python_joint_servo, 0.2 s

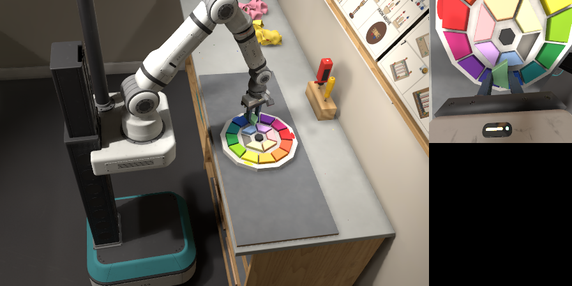R joints -11 37 117 0 25 78, 516 89 87, 0 0 -100, -92 -40 0, 34. Torso joints 524. Base. Camera 27 -1119 1311, 18 65 -74, 98 -20 6
arm.servo_j([-0.194, 0.654, 2.047, -0.007, 0.442, 1.358])
arm.gripper.move(0.034)
torso.move(0.524)
base.move(0.000, 0.000, 0.000)

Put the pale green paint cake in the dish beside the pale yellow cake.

arm.servo_j([-0.087, 0.614, 2.154, -0.030, 0.375, 1.585])
arm.gripper.move(0.000)
